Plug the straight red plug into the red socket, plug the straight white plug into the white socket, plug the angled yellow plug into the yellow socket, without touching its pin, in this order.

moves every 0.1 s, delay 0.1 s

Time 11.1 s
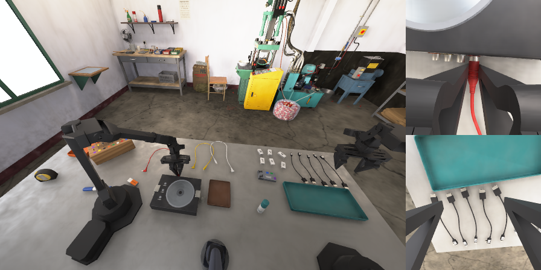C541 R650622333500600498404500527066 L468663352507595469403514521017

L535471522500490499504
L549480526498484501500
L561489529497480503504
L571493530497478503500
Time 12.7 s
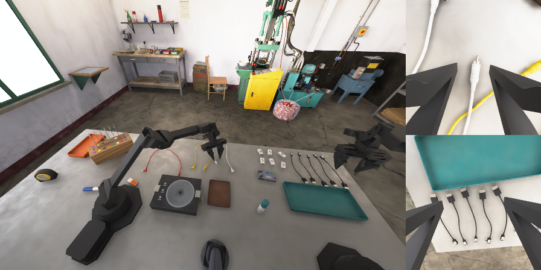C541 R650622333500600498404500527066 L522663378513593465407499463035

hold
L500499506501504498490
L494508510502507498489
L493513511502507498500
L494511511502504498494
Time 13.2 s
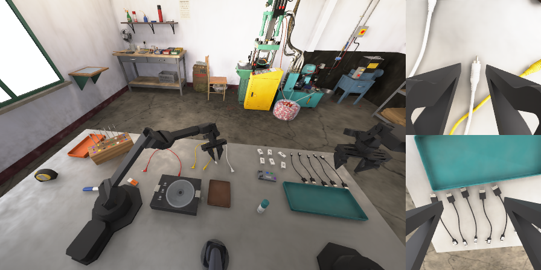C541 R650622333500600498404500527066 L521664378512593464406499467024

L496507507
L499502504
hold
hold
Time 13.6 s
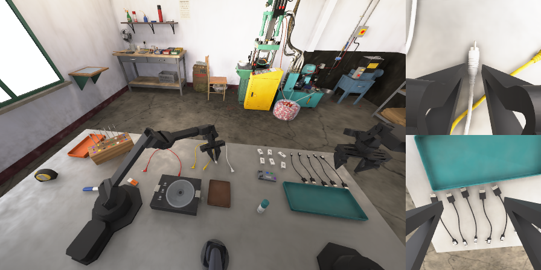C541 R650622333500600498404500527066 L520669380511593465405500470018

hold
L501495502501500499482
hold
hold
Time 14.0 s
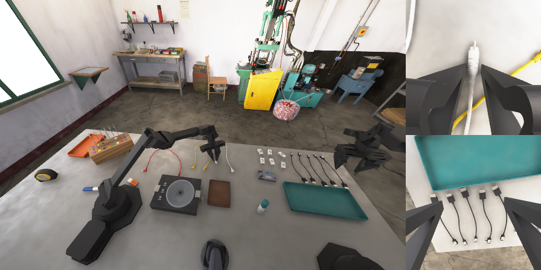C541 R650622333500600498404500527066 L519669380511593465405500470010

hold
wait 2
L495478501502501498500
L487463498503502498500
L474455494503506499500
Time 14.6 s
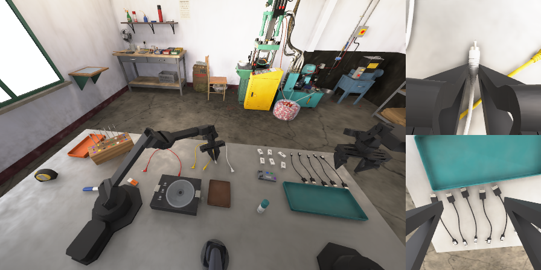C541 R650622333500600498404500527066 L519669380510593465405499470009

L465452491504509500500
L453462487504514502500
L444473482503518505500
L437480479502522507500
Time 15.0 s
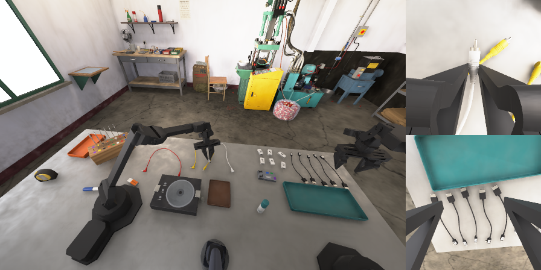C541 R650622333500600498404500527066 L507661376503594465402496481010

L434483477500523508500
L435485476499523508500
L439487475499522508500
L450492478499518507500
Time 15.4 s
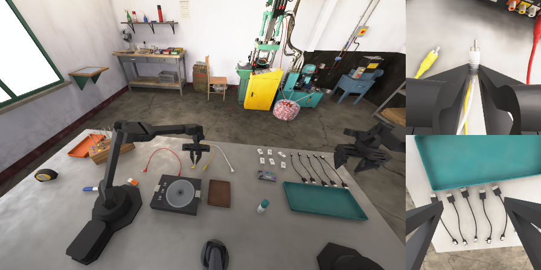C541 R650622333500600498404500527066 L486659368484592465401485507009

L462498481500514507500
L476506483500508506500
L487510486501504504500
L495504488501502498500
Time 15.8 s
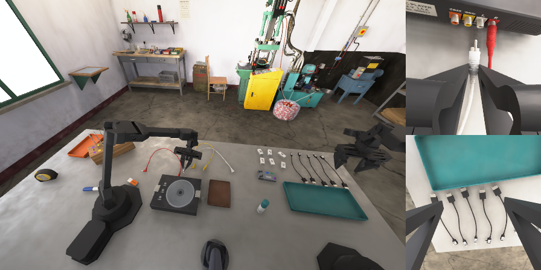C541 R650622333500600498404500527066 L474662362470589466405476521009

L499497491501500493500
L501492494501500491500
hold
hold
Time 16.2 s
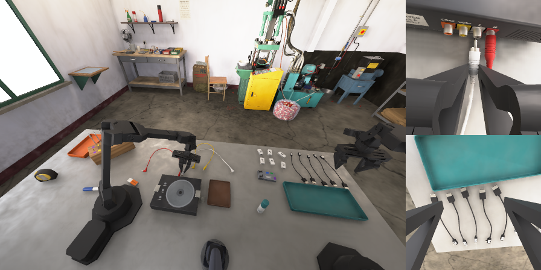C541 R650622333500600498404500527066 L473664358473590466405479522009

hold
hold
L502490504509501499500
L502489506516502501500
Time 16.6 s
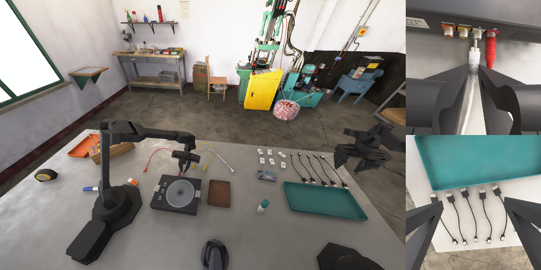C541 R650622333500600498404500527066 L472664359474591467404480521009

L502489506520503501500
L503489503520504499500
L502490501515503494500
L501490499509502490500
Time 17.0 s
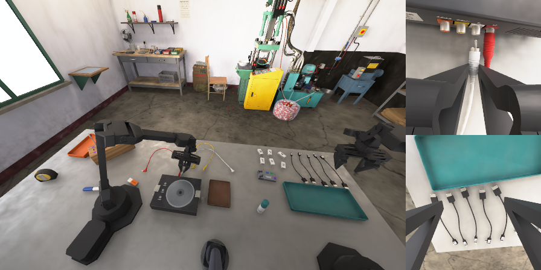C541 R650622333500600498404500527066 L472663360471595485405475520009

hold
L501491500503500493500
hold
hold
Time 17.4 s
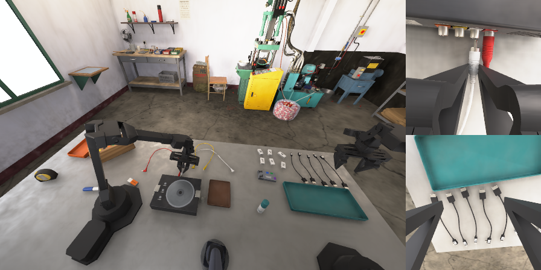C541 R650622333500600498404500527066 L472663359477597488404479520009

L503492502499499495500
L503492502497498494500
L503492501497498492500
L502492500498499491500
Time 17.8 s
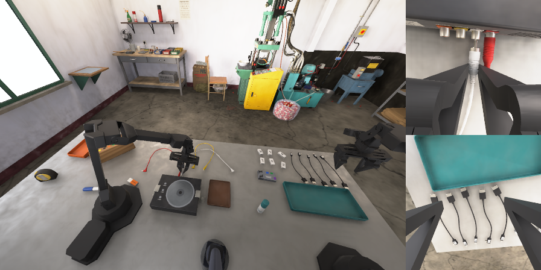C541 R650622333500600498404500527066 L472663359479597486404482520009

L502492498499499491500
L502492497500500491500
hold
L502492497
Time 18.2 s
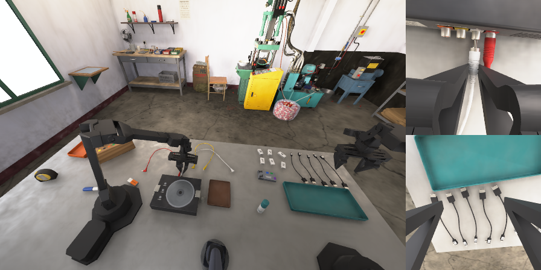C541 R650622333500600498404500527066 L472663358487598484402490519009

hold
hold
L502494497500500496500
L502495497500500494500
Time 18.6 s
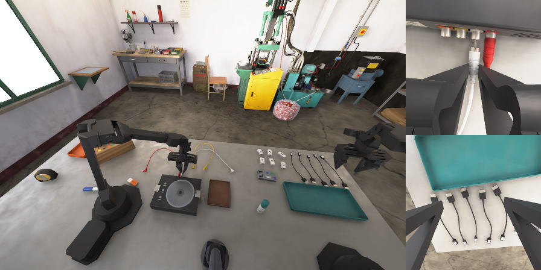C541 R650622333500600498404500527066 L472663358488598484402491519009

hold
hold
L502494497500501497500
hold
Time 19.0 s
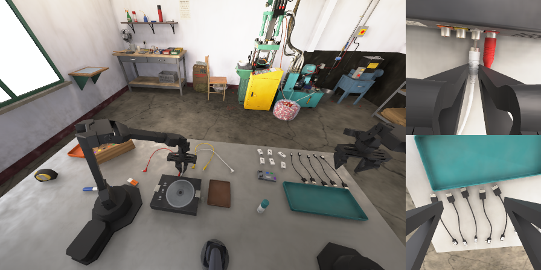C541 R650621333500600498404500527066 L472664358491598484402494518009

hold
L502490497500501496500
L503488497499501494500
hold
L503489497
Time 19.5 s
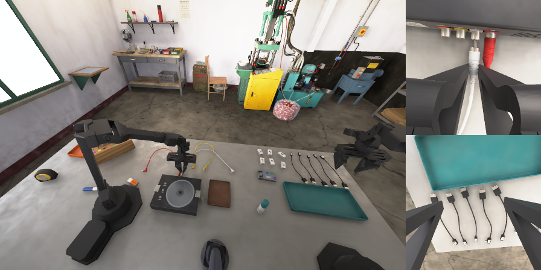C541 R650622333500600498404500527066 L472663358494598483402497519009

hold
hold
L502492491500500498500
L500494483499501499500
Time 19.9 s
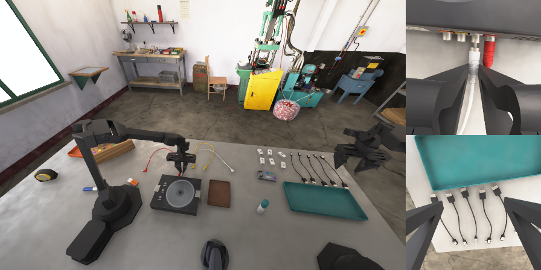C541 R650621333500600498404500526066 L472663357494598481402498519009

L499495475497502501500
L498497470496503502500
L497498464494505503500
L496499460493506504500
